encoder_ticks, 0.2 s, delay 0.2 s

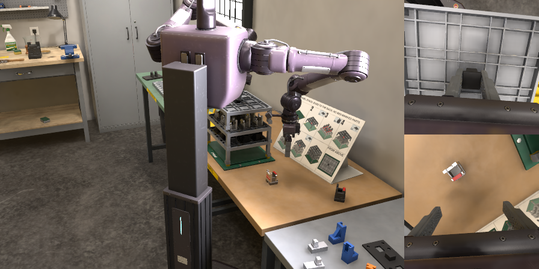R joints 88 78 -125 134 -62 -25 -150, 257 -279 152, -1 0 -100, 94 34 -1, 110. L joints 117 5 -120 101 -67 31 140, 395 21 297, -16 14 -98, 65 76 0, 30. Torso joints 924. Base. Camera -1256 -723 906, 79 45 -41, 49 -87 -2
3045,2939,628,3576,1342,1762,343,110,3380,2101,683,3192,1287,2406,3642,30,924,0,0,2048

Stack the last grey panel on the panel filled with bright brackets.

3044,2938,628,3576,1342,1762,343,110,3358,2103,676,3191,1302,2377,3646,17,924,0,0,2048
